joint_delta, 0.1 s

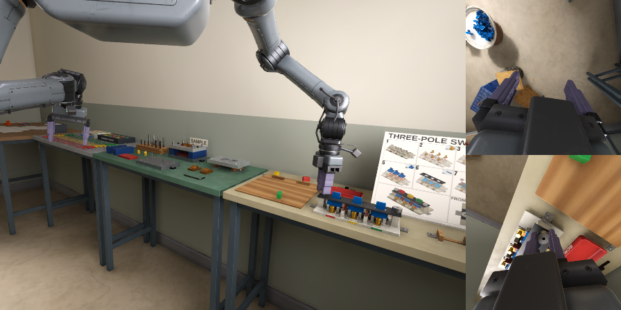R joints 73 17 132 96 55 -19 60, 201 -555 66, 0 1 -100, 99 11 0, 23. L joints -23 15 3 129 14 -100 13, 315 357 177, 10 20 -97, 38 -91 -15, 94. Torso joints 608. Base. Camera -573 -210 334, 98 -4 -21, -3 -100 5

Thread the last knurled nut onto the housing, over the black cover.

R502505502502500497748477 L499500500502500499500500 B500500500
